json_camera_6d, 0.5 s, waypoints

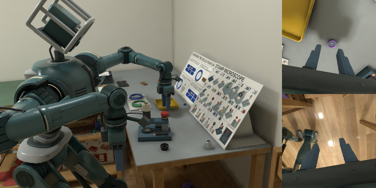R -67 204 832, 5 94 33, 12 32 -94, 47. L 135 62 1470, 5 94 34, 35 30 -89, 37. Base. Camera 616, -5 -94 -33
{"right": {"position": [-0.067, 0.204, 0.832], "rotation": [0.991, -0.086, 0.102, 0.124, 0.321, -0.939], "gripper": 0.047}, "left": {"position": [0.135, 0.062, 1.470], "rotation": [0.933, -0.166, 0.318, 0.355, 0.296, -0.887], "gripper": 0.037}, "base": [0.000, 0.000, 0.000]}

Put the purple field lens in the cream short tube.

{"right": {"position": [-0.067, 0.204, 0.832], "rotation": [0.991, -0.085, 0.102, 0.124, 0.321, -0.939], "gripper": 0.047}, "left": {"position": [0.140, 0.104, 1.476], "rotation": [0.933, -0.169, 0.318, 0.356, 0.295, -0.887], "gripper": 0.037}, "base": [0.000, 0.000, 0.000]}
